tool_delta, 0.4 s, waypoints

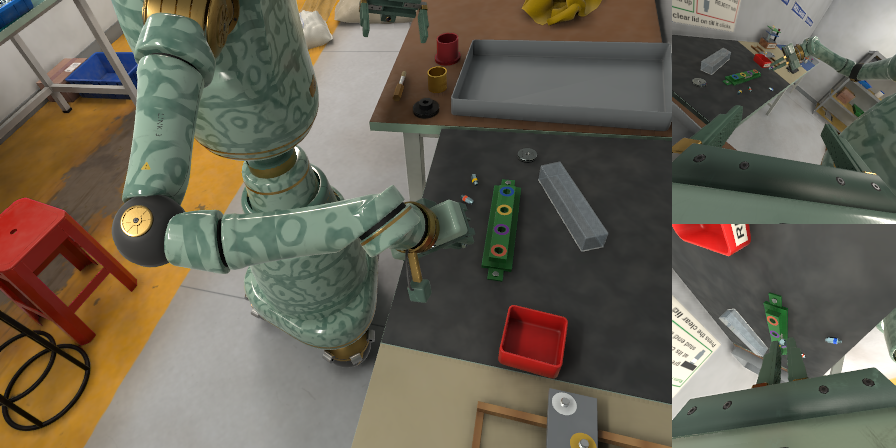R 87 599 473, 53 75 39, -83 54 9, 10. L 33 483 933, -3 28 -96, -95 -31 -6, 110. Base. Camera 682, -14 74 66, 98 18 0

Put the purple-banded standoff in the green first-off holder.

R496489504501513468497 L500500500 B500500500
